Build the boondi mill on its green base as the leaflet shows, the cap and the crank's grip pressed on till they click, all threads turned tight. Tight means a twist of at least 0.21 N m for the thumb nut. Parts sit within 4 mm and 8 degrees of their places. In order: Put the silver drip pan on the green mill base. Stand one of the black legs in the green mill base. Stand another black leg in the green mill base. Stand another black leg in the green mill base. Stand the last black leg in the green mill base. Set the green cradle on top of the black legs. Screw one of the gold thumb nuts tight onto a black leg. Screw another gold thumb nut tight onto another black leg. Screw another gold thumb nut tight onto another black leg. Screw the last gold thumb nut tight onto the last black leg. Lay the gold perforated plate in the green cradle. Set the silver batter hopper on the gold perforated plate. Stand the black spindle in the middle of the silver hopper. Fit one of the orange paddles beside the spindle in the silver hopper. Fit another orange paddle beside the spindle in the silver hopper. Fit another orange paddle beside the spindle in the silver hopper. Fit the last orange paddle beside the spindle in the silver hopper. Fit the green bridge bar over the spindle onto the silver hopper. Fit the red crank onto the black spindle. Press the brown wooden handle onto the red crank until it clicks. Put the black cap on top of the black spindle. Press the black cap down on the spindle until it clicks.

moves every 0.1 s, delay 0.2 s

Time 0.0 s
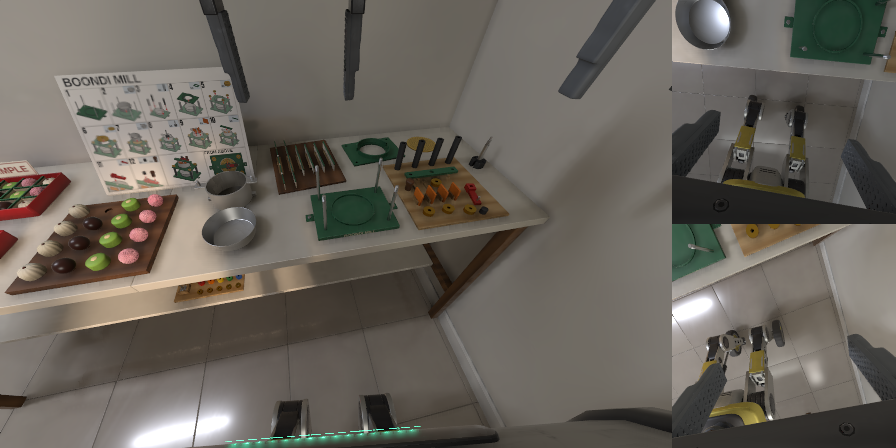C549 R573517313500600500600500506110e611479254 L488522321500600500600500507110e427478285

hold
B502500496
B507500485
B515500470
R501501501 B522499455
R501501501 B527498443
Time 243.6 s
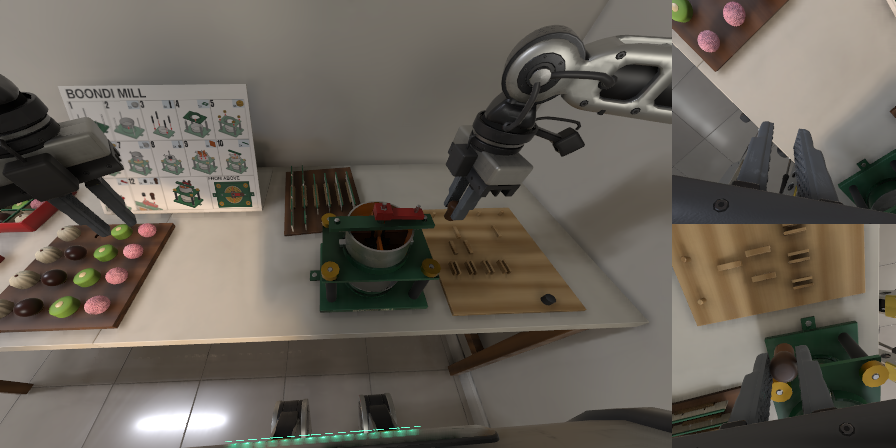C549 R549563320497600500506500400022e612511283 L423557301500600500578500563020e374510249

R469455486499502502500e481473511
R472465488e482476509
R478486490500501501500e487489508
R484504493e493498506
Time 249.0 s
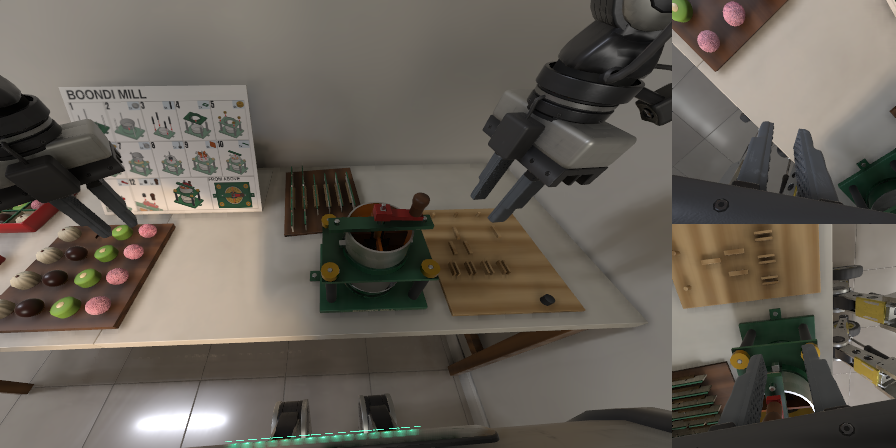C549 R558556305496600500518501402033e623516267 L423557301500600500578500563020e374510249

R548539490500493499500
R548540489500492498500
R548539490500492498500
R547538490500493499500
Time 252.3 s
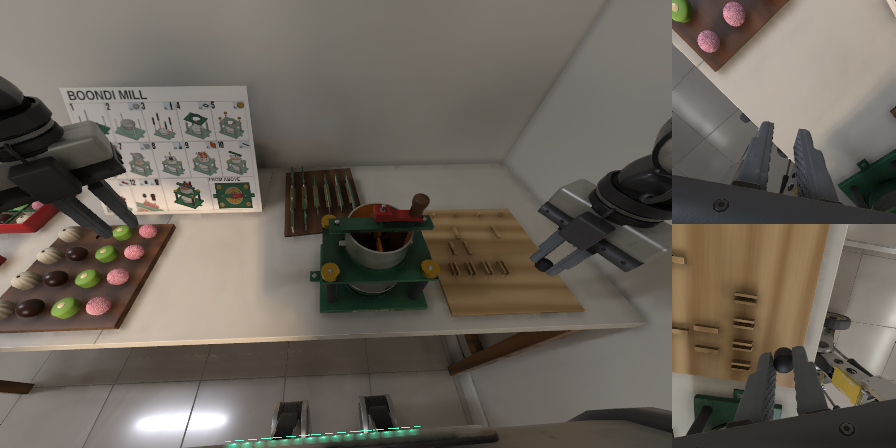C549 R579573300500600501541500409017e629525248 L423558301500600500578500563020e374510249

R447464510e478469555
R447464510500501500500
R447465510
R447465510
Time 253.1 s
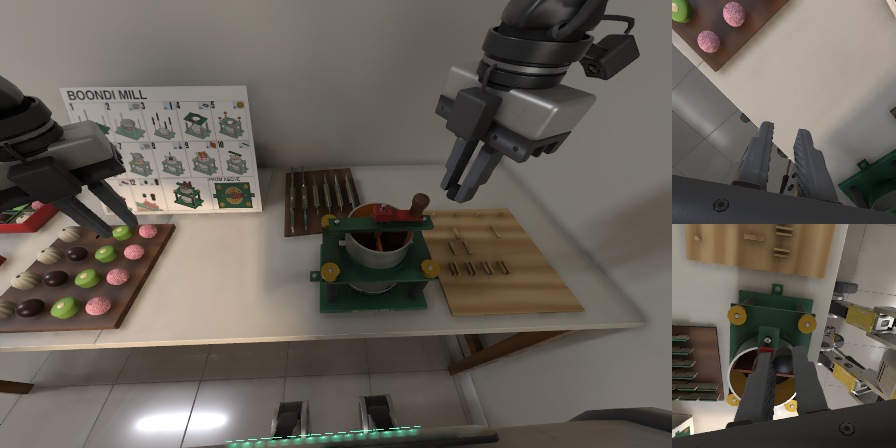C549 R533542308500600500539500408017e602499289 L423558301500600500578500563020e374510249

R467510506
R480527504
R492529502
R498521501
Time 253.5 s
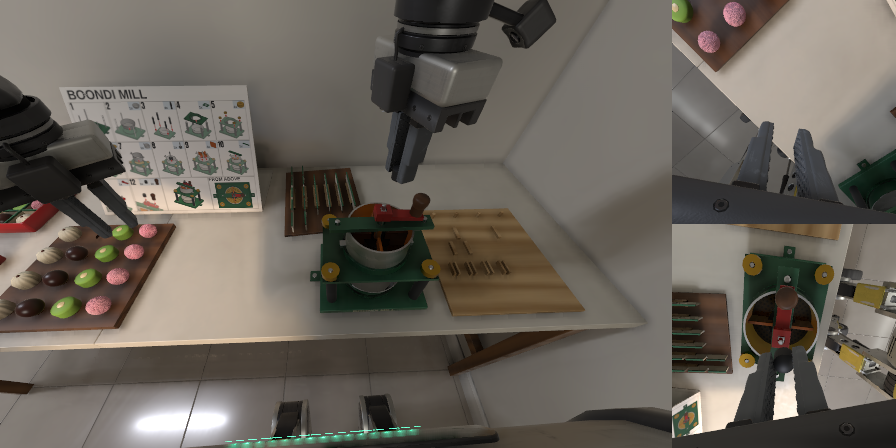C549 R518544310500600500539500408017e589497297 L423558301500600500578500563020e374510249

R500510500
R500503500500501500500
hold
hold
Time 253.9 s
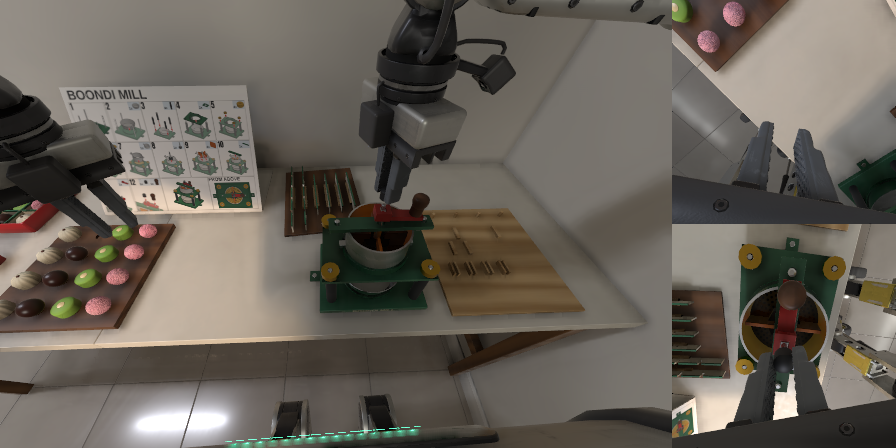C549 R518550311500600500538500408017e589499298 L423558301500600500578500563020e374510249

R501502500
R500505500
R500507500
R500507500
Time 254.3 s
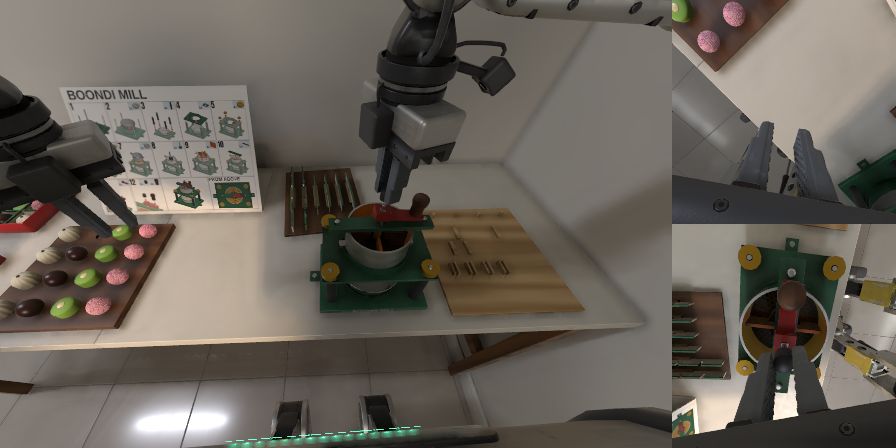C549 R518551311500600500538500407017e589499299 L423558301500600500578500563020e374510249

R500507500
R500507500
R500507500
R500506500
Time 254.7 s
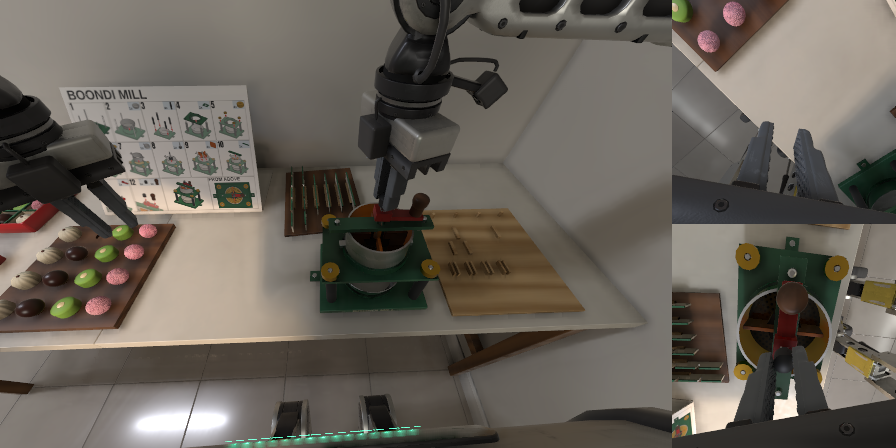C549 R518554311500600500538500407017e589501299 L423558301500600500578500563020e374510249

R500504500
hold
hold
R500502500500499500513
hold
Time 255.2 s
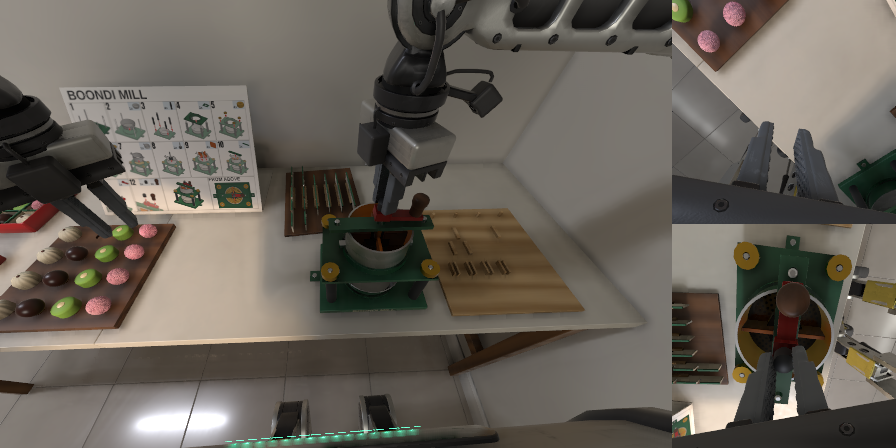C549 R518555311500600500538500407017e589502299 L423558301500600500578500563020e374510249

R500501500500500500500
hold
R500497500
R500493500
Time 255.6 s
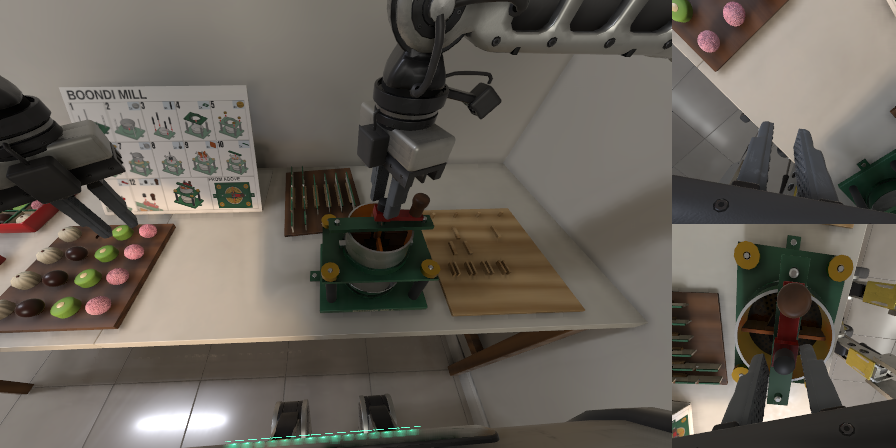C549 R518556311500600500538500408030e589502299 L423558301500600500578500563020e374510249

R500490500
R500490500
R500493500
R500497500
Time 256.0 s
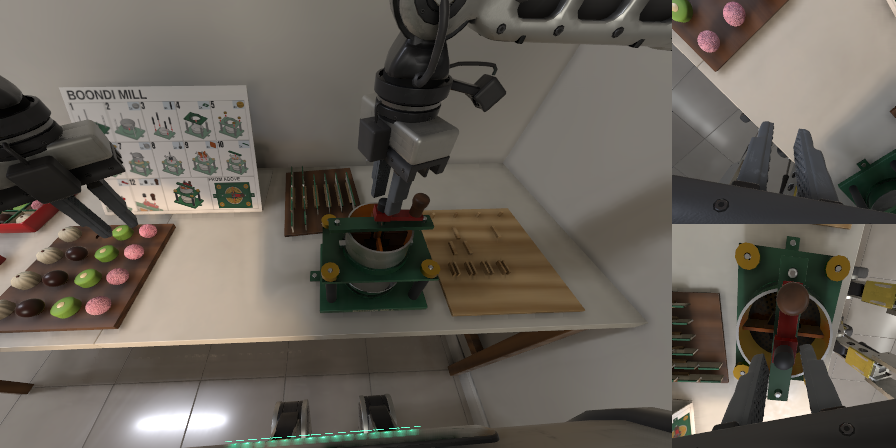C549 R518552311500600500538500408030e589500299 L423558301500600500578500563020e374510249

R500499500
R500500500500500500470
R500500500
hold
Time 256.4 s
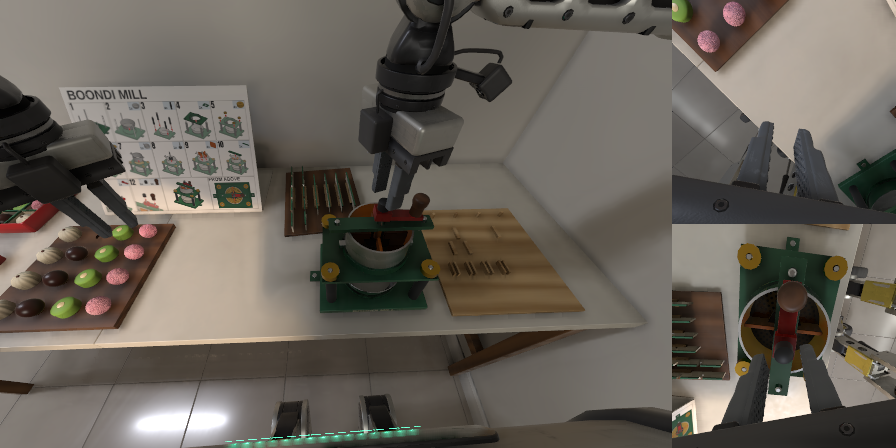C549 R518551311500600500538500408030e589500299 L423558301500600500578500563020e374510249

hold
R500501500
R500504500
R500508500e500500500
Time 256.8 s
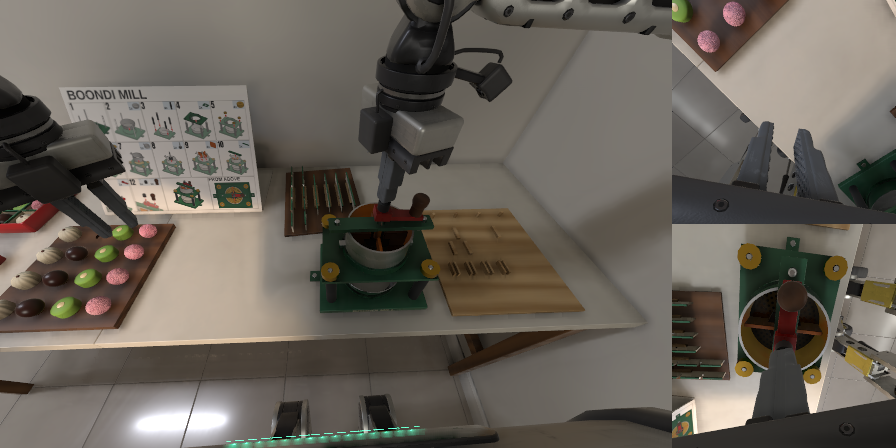C549 R518551311500600500538500408000e589500299 L423558301500600500578500563020e374510249

R500511500
R500514500
R501518500
R501521500
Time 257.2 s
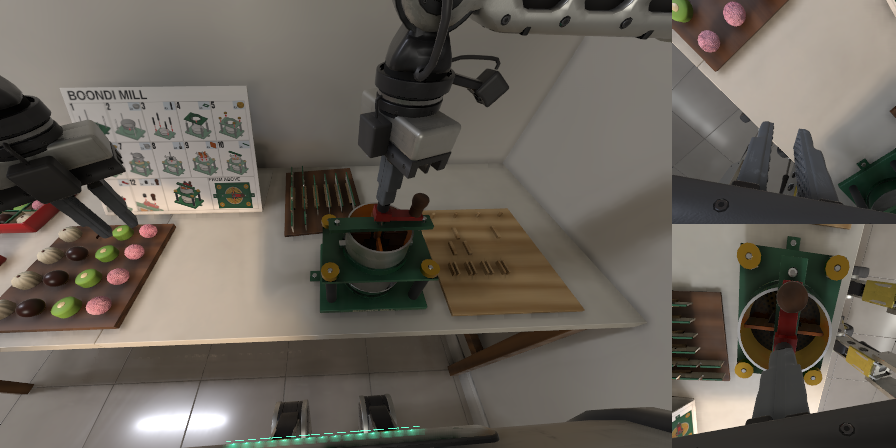C549 R517553311499600501538501408000e589500299 L423558302500600501578500563020e374510249

L500501502499500500500
R501522500
hold
hold
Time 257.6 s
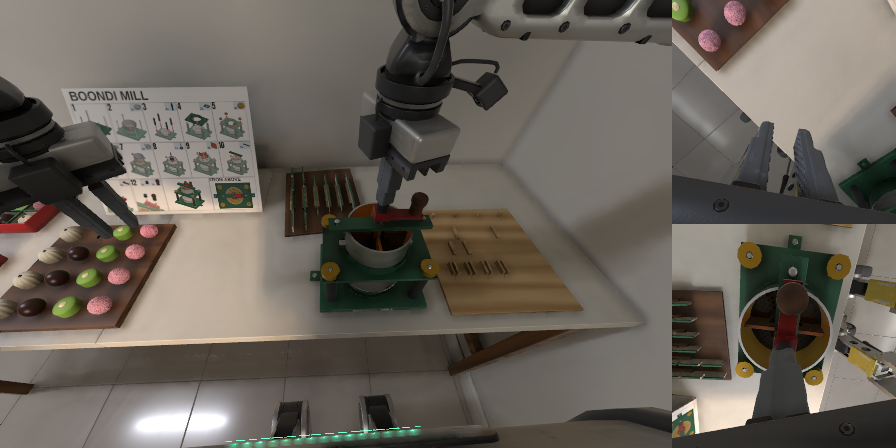C549 R517553311499600502538502408000e589500299 L423558302500600500578500563020e374510250

R501513500
R501504500
R503493500
R507482500499498500540
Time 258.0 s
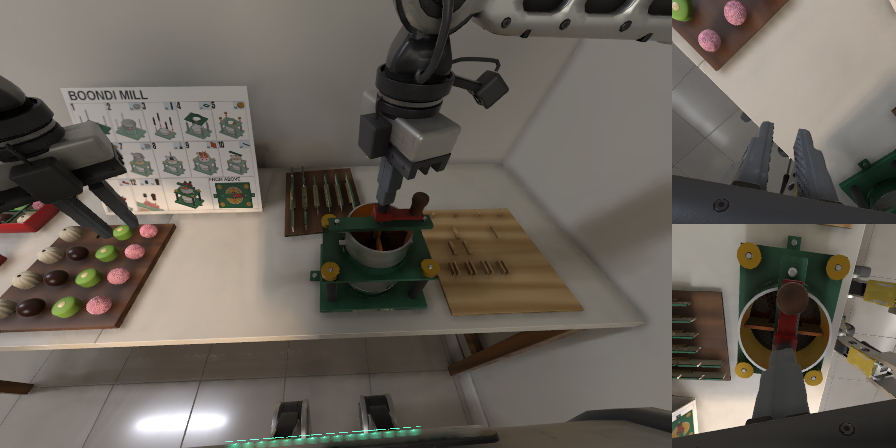C549 R518552311500600501538501408000e589500299 L423558301500600500578500563020e374510249

R521482500500493500540
R536491501500488500540
R548498501500485500540e540510475
R553500500500483500540
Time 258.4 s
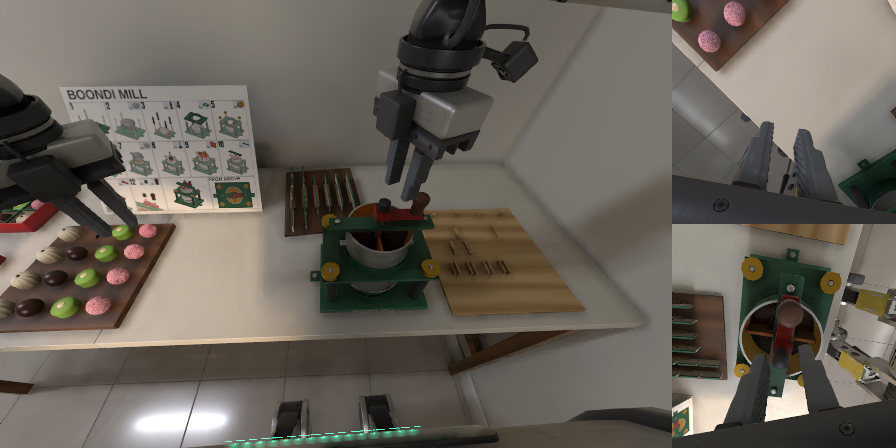C549 R526547311500600500547500412040e596501294 L423558301500600500578500563020e374510249

R554500500500483500500
R554500501500483499500
R551500501500484499500
R545500500500485499500 L500500500
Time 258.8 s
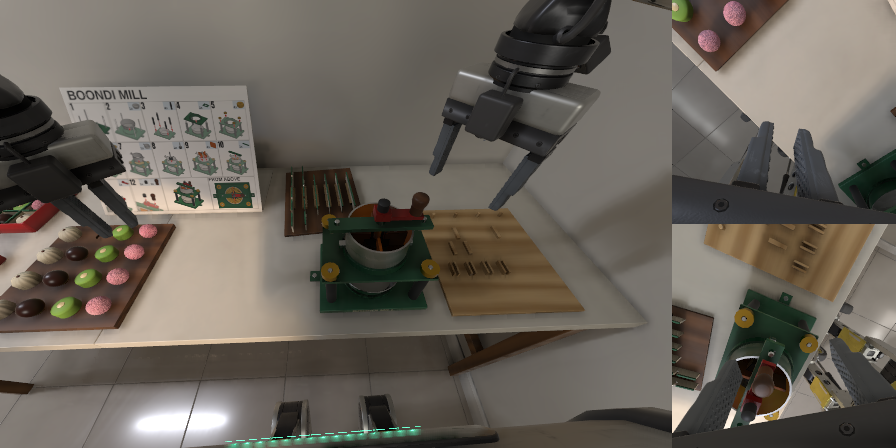C549 R550547311499600500568500426080e613508281 L423558301500600500578500563020e374510249

R533501500500489499500
R521500501500494500500
R509500501500497500500
hold
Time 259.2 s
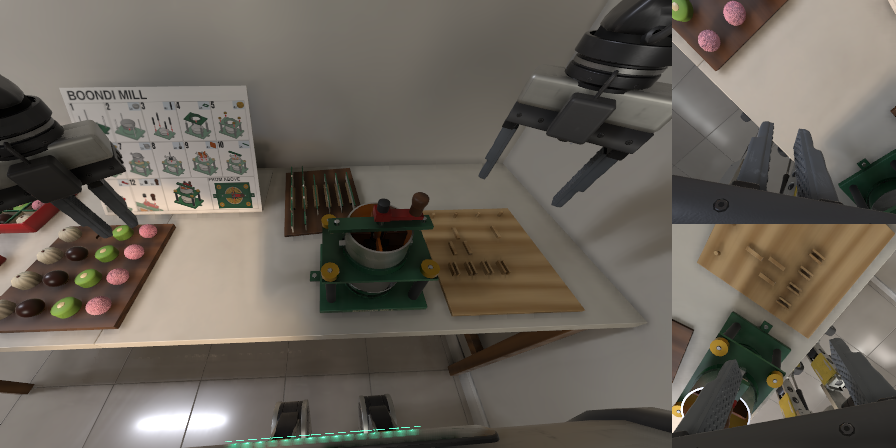C549 R564547311499600500579501438080e621513271 L423558301500600500578500563020e374510249

hold
hold
hold
hold
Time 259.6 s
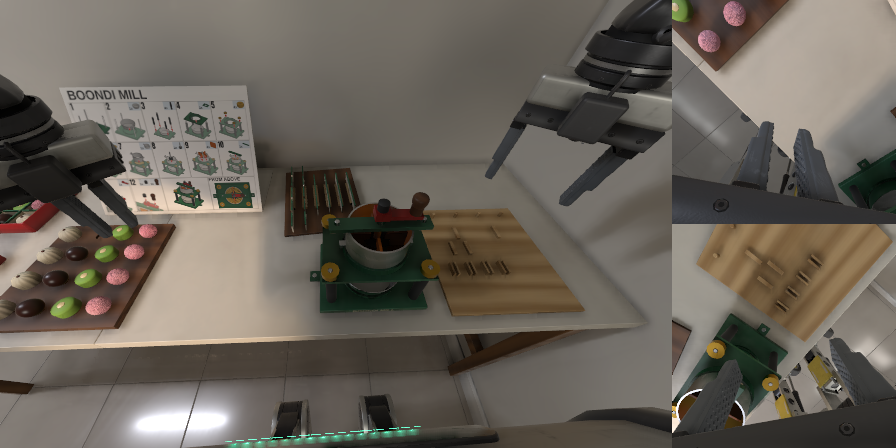C549 R565547312500600500579500439080e621513271 L423558301500600500578500563020e374510249

R500500500
hold
hold
hold
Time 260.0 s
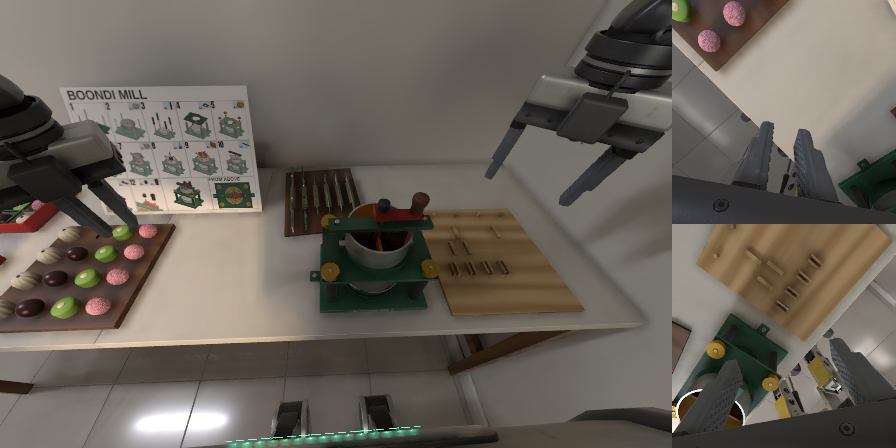C549 R565547311500600500579500439080e621513271 L423558301500600500578500563020e374510249

hold
hold
hold
hold
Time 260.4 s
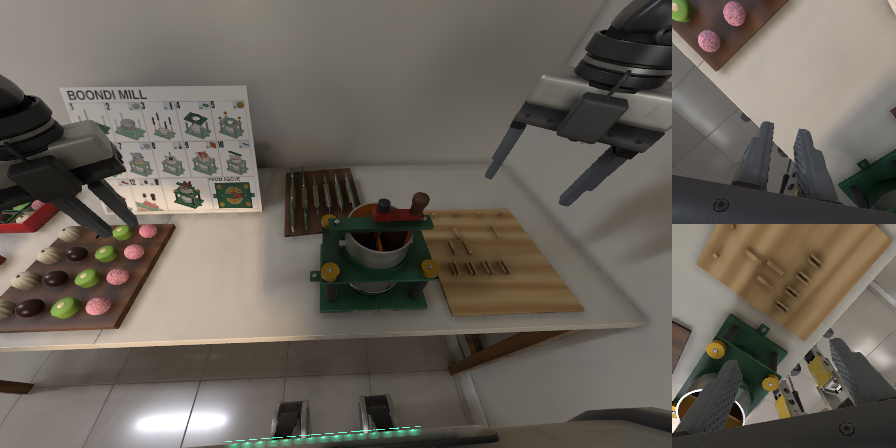C549 R565547311500600500579500439080e621513271 L423558301500600500578500563020e374510249

done
